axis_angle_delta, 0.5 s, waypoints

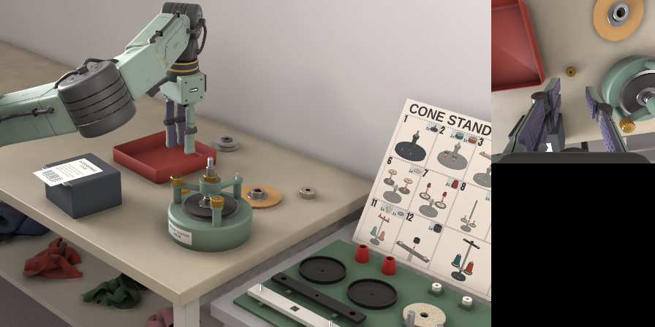R 593 -173 925, 0 0 -100, -20 -98 0, 37. Base. Camera -433 -1293 1571, 67 62 -42, 69 -73 2

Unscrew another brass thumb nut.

position: -3.6 -3.2 3.0; rotation: 0.01 0.00 -1.00 61.1
base: 0.0 0.0 0.0
